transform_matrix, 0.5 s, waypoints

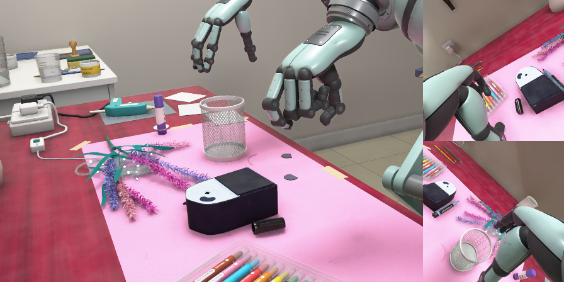R 439 -326 183, 0 0 -100, 100 0 0, 96, tips 15 -12 123, 21 106 124, 4 106 125, -13 107 122. L 555 -5 149, 2 0 -100, -100 8 -2, 33, tips 16 -12 114, 16 -76 108, 6 -44 74, -10 -40 66. Camera 975 410 350, -51 -79 -34, -82 57 -7
right matrix: -0.004 1.000 -0.001 0.439 1.000 0.004 0.000 -0.326 0.000 -0.001 -1.000 0.183; gripper: 0.096; thumb: 0.015 -0.012 0.123; index: 0.021 0.106 0.124; middle: 0.004 0.106 0.125; ring: -0.013 0.107 0.122
left matrix: -0.076 -0.997 0.020 0.555 -0.997 0.076 0.003 -0.005 -0.004 -0.019 -1.000 0.149; gripper: 0.033; thumb: 0.016 -0.012 0.114; index: 0.016 -0.076 0.108; middle: 0.006 -0.044 0.074; ring: -0.010 -0.040 0.066

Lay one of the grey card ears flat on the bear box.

right matrix: -0.004 1.000 0.000 0.439 1.000 0.004 0.000 -0.326 0.000 0.000 -1.000 0.184
left matrix: -0.081 -0.996 0.023 0.484 -0.997 0.081 0.002 -0.103 -0.004 -0.023 -1.000 0.109; gripper: 0.021; thumb: 0.016 -0.019 0.107; index: 0.017 -0.070 0.107
